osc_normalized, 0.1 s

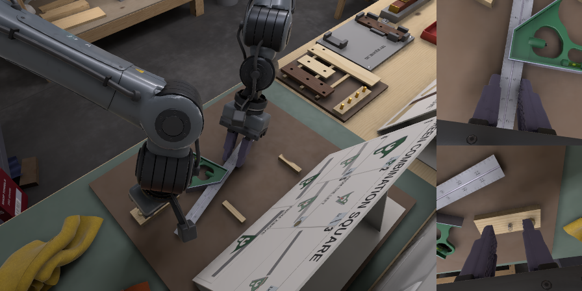R 540 -162 66, -34 0 -94, 0 -100 0, 35. L 546 44 28, 11 -42 -90, -96 -26 0, 25. Base. Camera 850 -277 622, -47 42 -78, 68 73 -1

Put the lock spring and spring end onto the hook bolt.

[0.000, 0.000, -0.019, 0.000, 0.000, 0.000, 0.62, 0.000, 0.000, 0.000, 0.000, 0.000, 0.000, 1.00, 0.000, 0.000, 0.000]
